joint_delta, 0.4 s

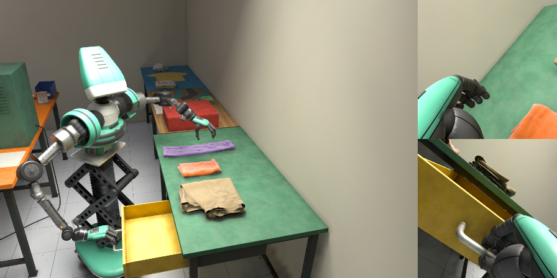R joints -41 67 -11 86 22 47 23, 293 -389 686, 47 32 -82, 68 46 57, 0, tips 16 44 123, 23 58 125, 4 57 125, -13 61 121, -28 59 109. L joints 76 64 -67 118 41 -75 65, 556 246 1009, 20 4 -98, -96 -17 -20, 76, tips 15 -1 125, 21 -92 126, 4 -92 126, -12 -92 122, -27 -92 108. Torso joints 257. Base. Camera 1114 -1424 1841, -28 86 -43, 95 31 1

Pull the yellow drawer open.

R479504512497510515499500t502525487i497484493m501491495r500494498l499497499 L500501500502500499501499t500500500i500500500m500500500r500500500l500498499 B500500500
